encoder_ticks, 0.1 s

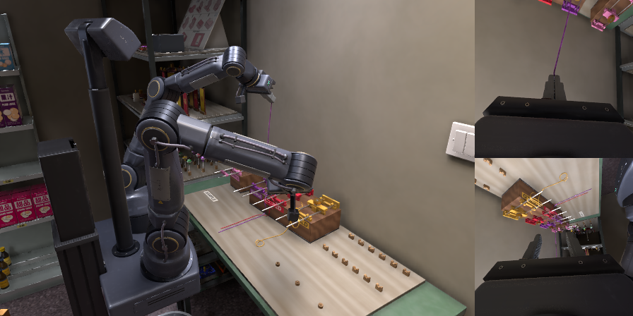R joints 27 -4 -10 101 35 83 -109, 368 -318 1081, 37 70 -62, -89 46 -1, 50. L joints -42 36 26 53 -72 91 67, 525 -41 1277, 76 17 -63, -27 96 -6, 0. Torso joints 451. Base. Camera -165 -977 1522, 47 80 -37, 86 -51 -2
2360,2006,1929,3196,2442,2992,803,50,1576,2455,2340,2650,1224,3079,2811,0,451,0,0,2048

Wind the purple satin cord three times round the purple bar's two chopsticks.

2360,2006,1929,3196,2442,2991,803,50,1526,2425,2326,2619,1158,3050,2726,0,451,0,0,2048
